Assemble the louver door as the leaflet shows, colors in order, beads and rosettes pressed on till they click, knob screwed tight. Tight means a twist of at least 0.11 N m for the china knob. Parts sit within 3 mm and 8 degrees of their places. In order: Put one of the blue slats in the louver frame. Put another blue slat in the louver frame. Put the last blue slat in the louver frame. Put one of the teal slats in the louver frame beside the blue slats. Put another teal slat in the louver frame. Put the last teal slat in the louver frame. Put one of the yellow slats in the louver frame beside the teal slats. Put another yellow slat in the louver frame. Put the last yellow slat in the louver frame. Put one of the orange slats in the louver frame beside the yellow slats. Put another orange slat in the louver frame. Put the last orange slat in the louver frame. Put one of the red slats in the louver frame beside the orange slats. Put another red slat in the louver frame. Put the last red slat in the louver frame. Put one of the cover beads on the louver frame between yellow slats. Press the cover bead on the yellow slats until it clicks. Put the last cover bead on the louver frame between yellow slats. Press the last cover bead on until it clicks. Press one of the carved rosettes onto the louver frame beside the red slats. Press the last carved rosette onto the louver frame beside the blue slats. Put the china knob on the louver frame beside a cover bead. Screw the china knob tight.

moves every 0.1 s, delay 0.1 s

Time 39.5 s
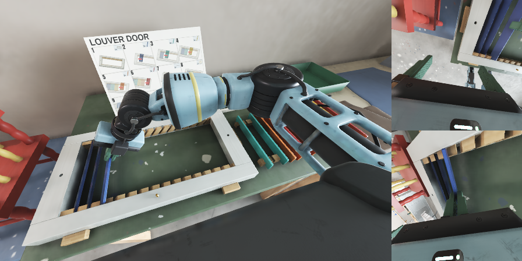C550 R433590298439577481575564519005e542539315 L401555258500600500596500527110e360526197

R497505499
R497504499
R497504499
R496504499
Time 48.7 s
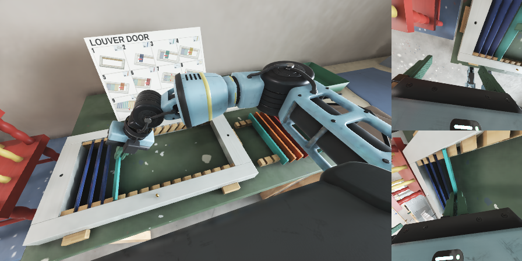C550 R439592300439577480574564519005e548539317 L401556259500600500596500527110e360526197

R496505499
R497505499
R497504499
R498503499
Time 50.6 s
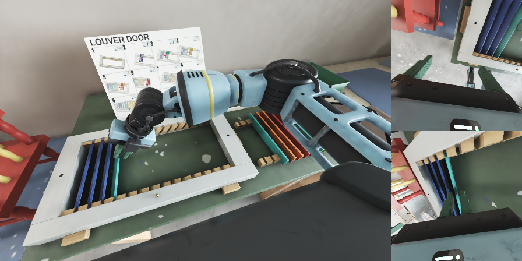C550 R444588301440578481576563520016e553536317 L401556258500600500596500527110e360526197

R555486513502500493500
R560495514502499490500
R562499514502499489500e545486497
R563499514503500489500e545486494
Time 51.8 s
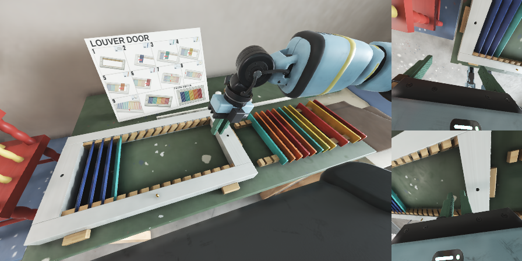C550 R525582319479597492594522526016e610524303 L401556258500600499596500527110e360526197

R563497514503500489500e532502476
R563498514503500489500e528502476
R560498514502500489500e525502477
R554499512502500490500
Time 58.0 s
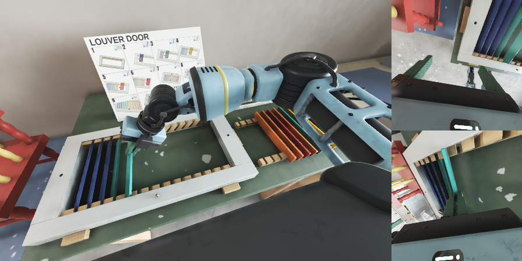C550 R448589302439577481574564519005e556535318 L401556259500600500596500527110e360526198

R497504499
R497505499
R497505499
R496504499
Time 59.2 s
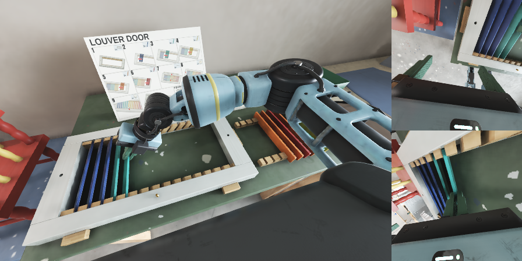C550 R444594301439577480574564519005e553538317 L401556259500600500596500527110e360526198

hold
hold
hold
R501499500
R507491502
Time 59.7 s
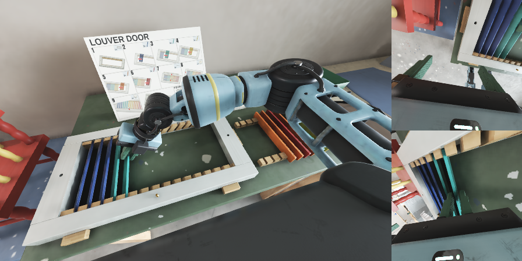C550 R444594301439577480574564519016e553538317 L401556259500600500596500527110e360526198

R515482505
R529479509501500498500
R543479512501500496500
R554486513501500494500
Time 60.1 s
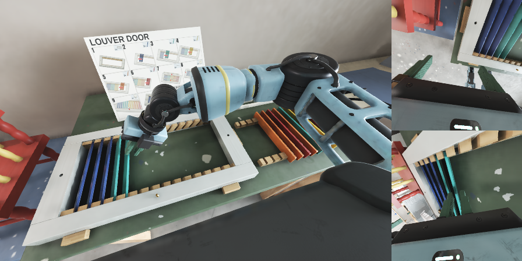C550 R454586304440578481576562519016e565532318 L401556259500600500596500527110e360526197

R560494514502499492500e549486495
R561499514502499492500
R562499515502500492500
R563501514502500491500
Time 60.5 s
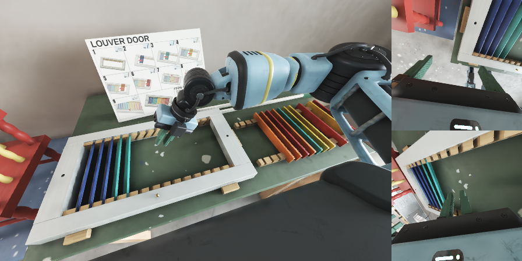C550 R479585310449584483582554522016e586530315 L401557259500600500596500527110e360527197

R562499514502500491500
R562499515502500491500
R563499515502499491500e541494479 Le501500500
R563499515502499491500
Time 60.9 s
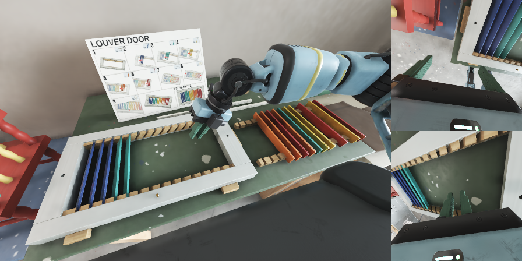C550 R507584316460591487588542523016e606527307 L401557259500600500596500527110e360526197

R564498514502500490500
R563497515503500491500
R563499515503500491500e530500474
R564499515502500490500 Le499503501
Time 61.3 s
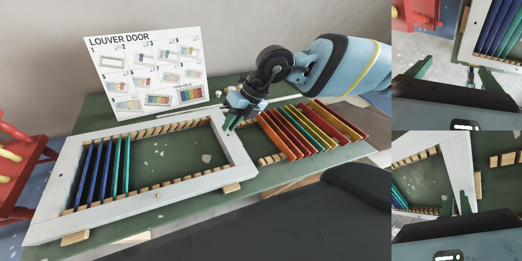C550 R534582322472595490592530525016e621526295 L401555258500600500596500527110e360525197

R564499515502500491500
R564499515502500491500
R564498515502499491500
R564498515502499491500
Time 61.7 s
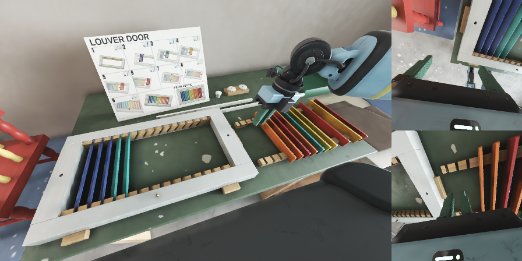C550 R558581327482598493595519526016e630528286 L401556259500600500596500527110e360526197

R564498515503500490500
R560498515503500491500
R555499513502500492500
R539506509501500494500
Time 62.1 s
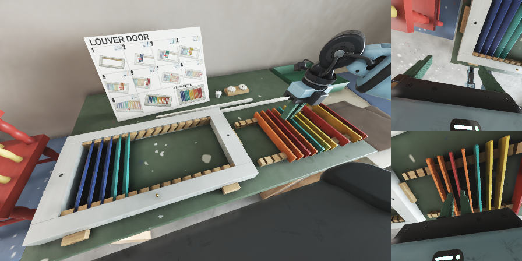C550 R588580334496600497596505527016e637532275 L401556259500600500596500527110e360526197

R522512506501500496500
R509510503
hold
hold
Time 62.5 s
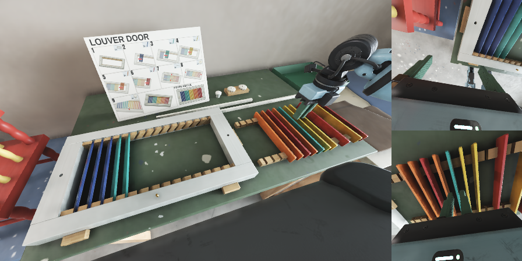C550 R597584336500600498596500527016e638533273 L401556259500600500596500527110e360526197

R500500500
R500501500
R500509500
R500517500
R500520499
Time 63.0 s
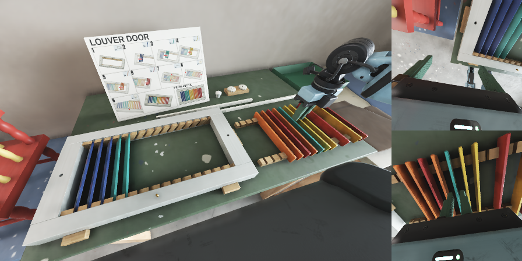C550 R597587336501600498596500527016e638534273 L401556259500600500596500527110e360526197

R499519499500500500484e501500500
R499512500e501499500
Re501499500
hold
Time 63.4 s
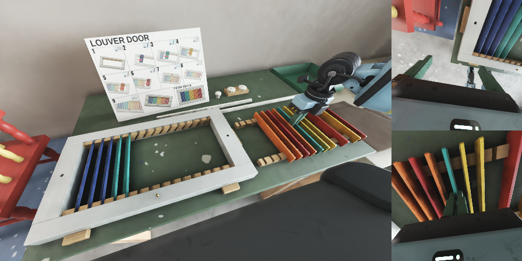C550 R596593336501600497596500527005e638534274 L401556259500600500596500527110e360526198

R500500500
R500492500
R499480500
R491468498499500501500
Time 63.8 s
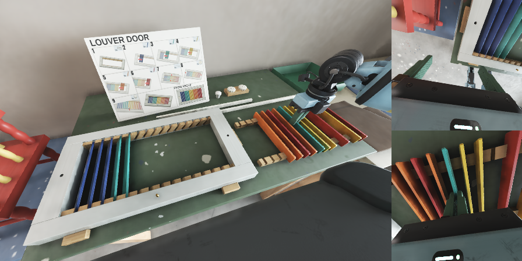C550 R596590336501600498596500527005e638534273 L401556259500600500596500527110e360526197

R480463495499500503500
R461476491498500505500
R444492488497500508500e488491517
R436501486496500509500e486491521
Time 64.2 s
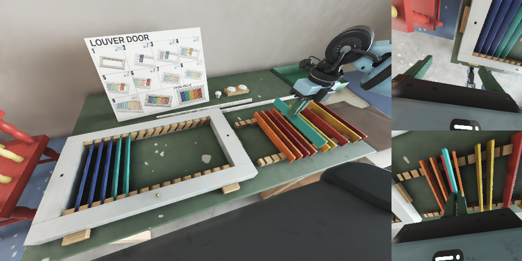C550 R580579333493600495596508527005e635531279 L401556259500600500596500527110e360526197

R435501485496500510500e483492523
R434502485496499510500e481492524
R434502485497500510500
R433501485497500510500
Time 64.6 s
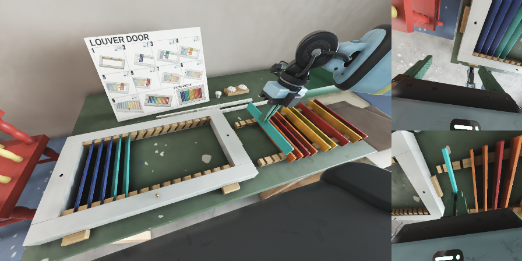C550 R551579326480597490594522526005e626527289 L401556258500600500596500527110e360526197

R433501485496500510500
R434501486496500510500e469495527
R434502486497500510500e467496526
R434501486497500510500e465499525
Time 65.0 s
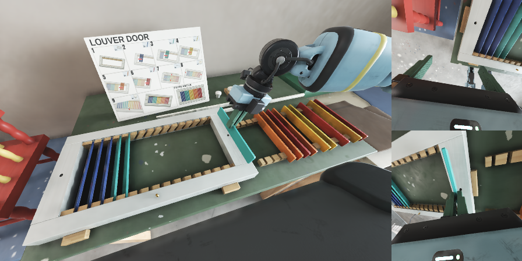C550 R523579320467593485590536525005e613525301 L401556259500600500596500527110e360526197

R433501485497500511500e462501524
R434500486497500510500e460504523
R435501486497500510500e458505520
R435501486497500510500e454506518
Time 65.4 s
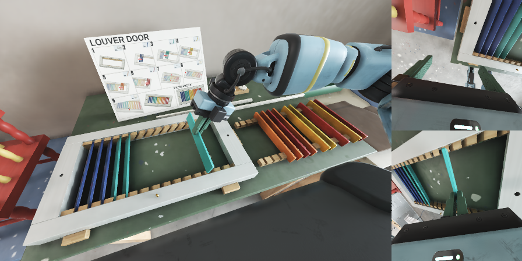C550 R494580313454586480584550522005e594526312 L401556259500600500596500527110e360526197

R435501486497500510500e454507515
R437501487497500510500e454510512
R442502488498500509500e458508508
R457507490498500506500
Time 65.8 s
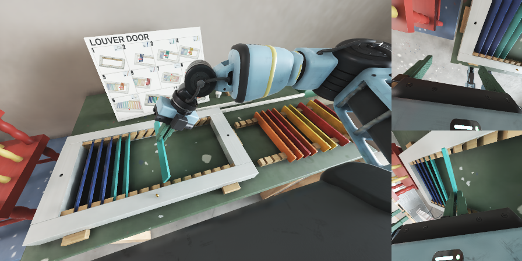C550 R467581307443579476576561520005e574530317 L401556259500600500596500527110e360526197

R473511493
R488509498500501502500
R496503500
hold
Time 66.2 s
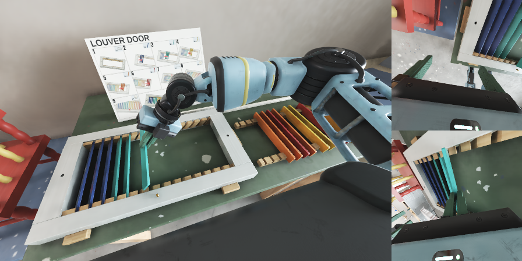C550 R459584306441577475575564519005e568532318 L401557259500600500596500527110e360526197

hold
hold
R499501499
R499502499
R498504499
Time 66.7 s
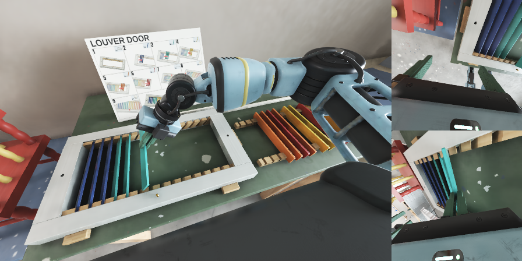C550 R459585305440577476574564519005e568533318 L401556259500600500596500527110e360526197

R497504499
R496504499
R496504500
R496504501501500500500
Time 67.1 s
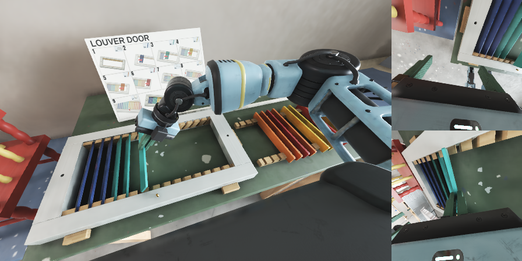C550 R458587305441577475575564519005e566534318 L401556259500600500596500527110e360526197

R497504500502501501500
R497504499502502501500
R497504499502502501500
R497504498
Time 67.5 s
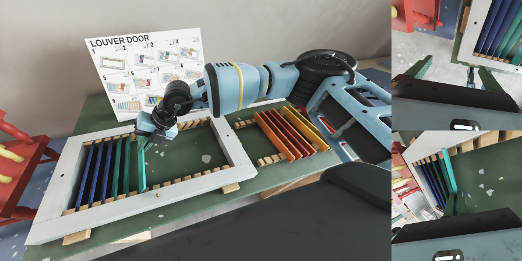C550 R456588305439577479574564519005e565533318 L401556259500600500596500527110e360526197

R497504498501501500500
R497504499
R496504499
R496505499
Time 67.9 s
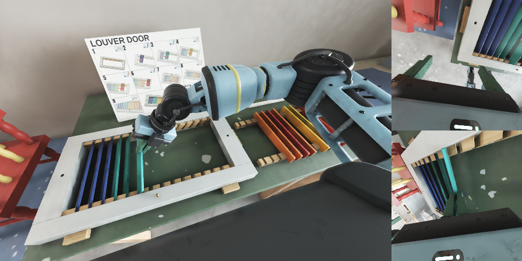C550 R455590304439577480574564519005e563533318 L401556259500600500596500527110e360526197

R497505499
R497504499
R497504499
R496505499
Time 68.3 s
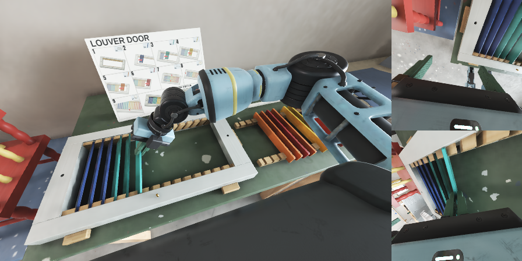C550 R453592304439577480574564519005e562535318 L401556259500600500596500527110e360526197

R496505499
R497504500
R497504500
R497504499
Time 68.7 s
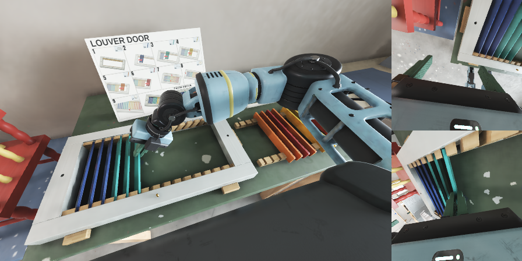C550 R452594303439577480574564519005e560536318 L401556259500600500596500527110e360526197

hold
hold
R500501499500500500511
hold
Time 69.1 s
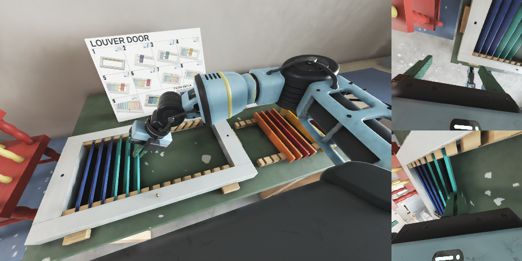C550 R451594303439577480574564519005e560536318 L401556259500600500596500527110e360526197

R499501500
hold
R501498500
R508490502
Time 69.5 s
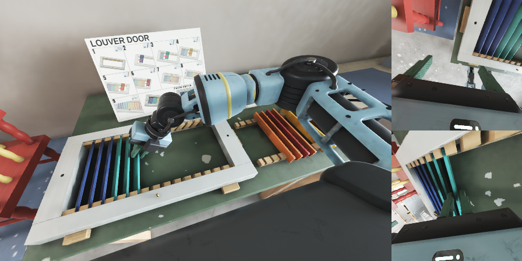C550 R451595303439577480574564519016e560536318 L401556259500600500596500527110e360526197

R517482505
R531478509501500498500
R544480512501500496500e540481497
R554486514502500494500e546483494
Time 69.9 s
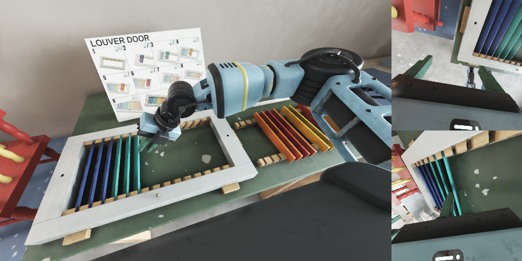C550 R464586307441578481576562519016e572530318 L401556259500600500596500527110e360526197

R560495514502499492500
R562498515502499491500
R563499515502500491500
R562499515502500491500
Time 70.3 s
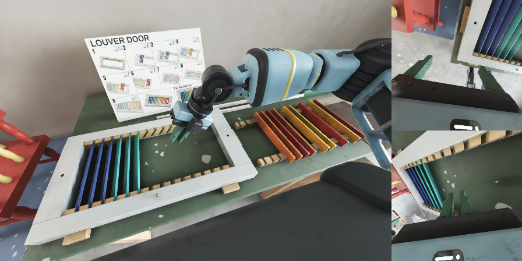C550 R491584313451585484583552522016e593527312 L401556259500600500596500527110e360526197

R562499515502500491500
R562500514502500491500e540496478 Le500500499
R563499515502500491500e538496476
R563499515502499491500e535499475 Le499503501
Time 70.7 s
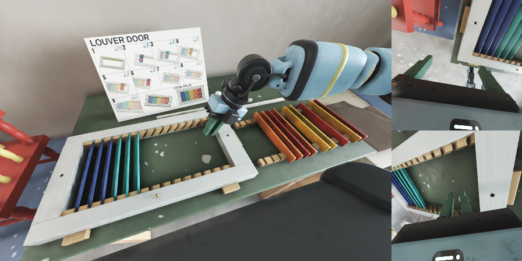C550 R518583319462591487588540524016e612525303 L401556259500600500596500527110e360525197

R563499515502500491500
R563499515502500491500
R563498515503500491500
R563498515503500491500
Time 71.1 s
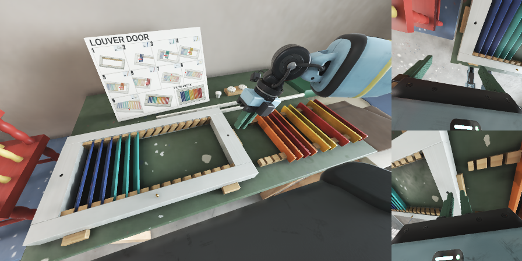C550 R542582324472595490592530525016e622527294 L401556259500600500596500527110e360526197

R563498515502500490500
R563499515502500490500e517502477
R563499515502500491500
R564498515502500491500
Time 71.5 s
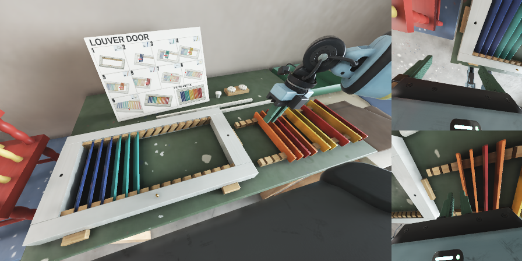C550 R572581331486599493595515526016e634529280 L401556259500600500596500527110e360526197

R563498515502500491500
R560498514502500491500
R554499513502500492500
R538506509502500494500
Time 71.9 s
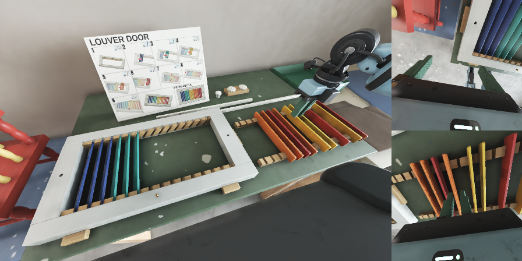C550 R598580337497600496596504527016e638532273 L401556259500600500596500527110e360526197

R521512505501500496500
R508510502
hold
hold
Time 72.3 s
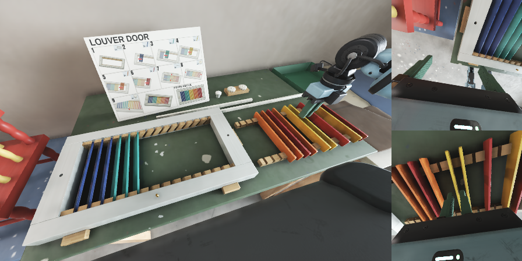C550 R603584338500600497596500527016e639533272 L401556259500600500596500527110e360526197

hold
R500509501
R500519501
R501522500
R500518499501500500484
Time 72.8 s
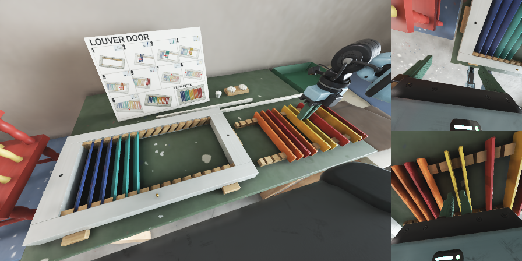C550 R603589338501600497596500527016e639534272 L401556259500600500596500527110e360526197

R500510499
R500503500
hold
R500499500
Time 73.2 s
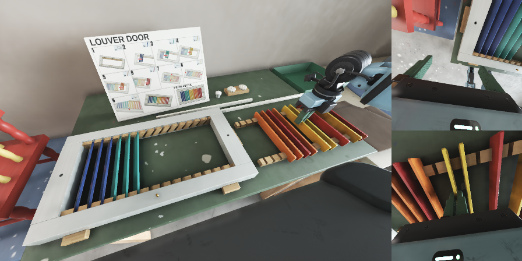C550 R603592338501600498596500526005e639535272 L401556259500600500596500527110e360526198

R500490500
R498478500
R490467498499500501500
R479464495498499503500e495490507
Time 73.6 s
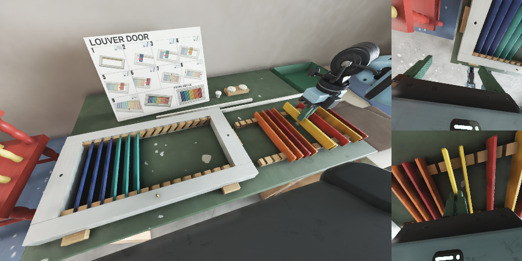C550 R601584338500600498596501527005e639533272 L401556259500600500596500527110e360526198

R460477491497499506500e493490510
R443493487497500508500e491492515
R435502485496500509500e489494518
R434502485496500510500e487491519
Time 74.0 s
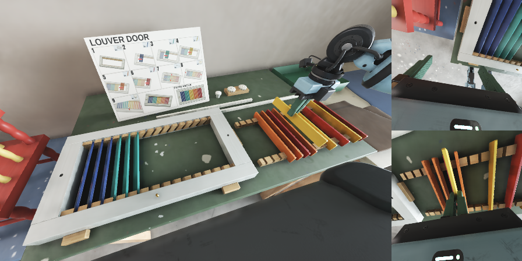C550 R583578333491599494596510527005e636530276 L401556259500600500596500527110e360526197

R434502485497500510500
R434501485497500510500
R434502485496500510500
R434502485496500510500e476494526
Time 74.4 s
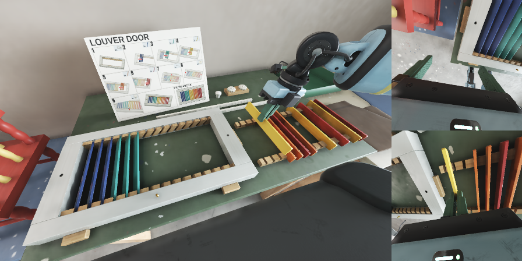C550 R550579326476596488593526526005e627527289 L401556259500600500596500527110e360526198

R434501486497500510500e475493525
R434501485497500510500e471495526
R434501485496500510500e468497526
R433501486496500511500
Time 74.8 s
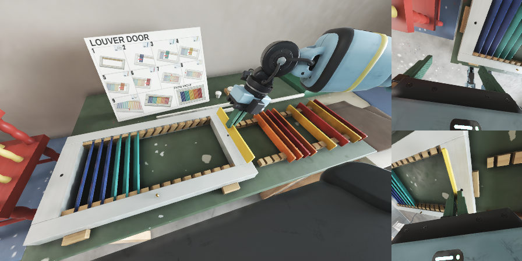C550 R522580320463591483588540524005e613524301 L401556259500600500596500527110e360526198

R433501486497500511500
R434501485497500510500
R435501485497500510500e457503521
R435501486497500510500e455504518
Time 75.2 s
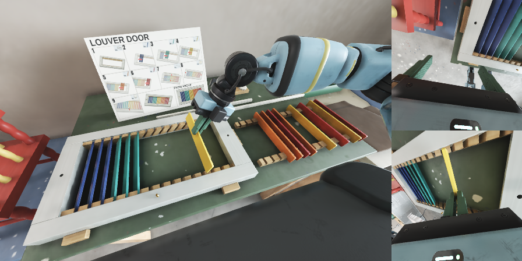C550 R497580314452585479583552522005e600525309 L401556259500600500596500527110e360526198

R438501487497500510500e456506515
R443502488497500509500
R458507490498500506500
R475511493
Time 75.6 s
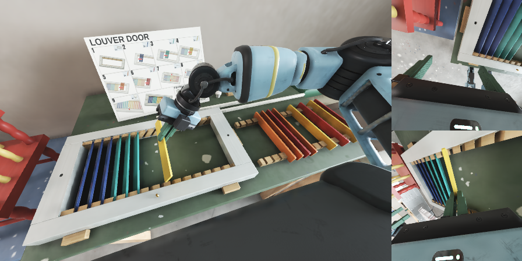C550 R471581308442578475575563520005e581527316 L401556259500600500596500527110e360526198

R489508497
hold
hold
R500501500
R499502500
